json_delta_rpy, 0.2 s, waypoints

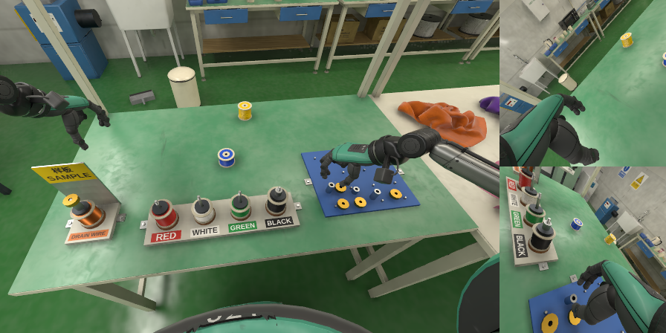R 418 -297 78, -1 1 -100, 76 65 0, 33, tips 15 22 125, 24 71 126, 6 71 126, -10 40 66, -22 39 59. L 585 343 169, 1 0 -100, -96 29 -1, 74, tips 15 -2 125, 23 -91 125, 7 -91 125, -10 -40 66, -22 -39 59. Base. Head -8 49. Camera 95 -11 569, 62 -9 -78, -13 -99 1

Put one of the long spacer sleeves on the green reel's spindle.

{"right": {"position": {"x": 0.3, "y": -2.6, "z": -29.5}, "rotation": {"roll": -0.3, "pitch": -0.2, "yaw": -0.1}, "thumb": {"thumb_x": 0.2, "thumb_y": 0.4, "thumb_z": 0.0}, "index": {"index_x": 0.0, "index_y": 0.1, "index_z": 0.0}, "middle": {"middle_x": 0.0, "middle_y": 0.1, "middle_z": 0.0}, "ring": {"ring_x": -0.1, "ring_y": 0.0, "ring_z": -0.3}, "little": {"little_x": 0.2, "little_y": 0.0, "little_z": 0.1}}, "left": {"position": {"x": 0.0, "y": 0.2, "z": 0.1}, "thumb": {"thumb_x": 0.1, "thumb_y": -0.7, "thumb_z": 0.0}, "index": {"index_x": 0.0, "index_y": -0.2, "index_z": 0.0}, "middle": {"middle_x": 0.0, "middle_y": -0.2, "middle_z": 0.0}, "ring": {"ring_x": 0.0, "ring_y": 0.0, "ring_z": 0.1}, "little": {"little_x": 0.2, "little_y": -0.1, "little_z": -0.1}}, "base": {"forward": -0.1, "left": -0.1, "turn_left": 0.0}, "head": {"pan": -0.1, "tilt": -0.1}}
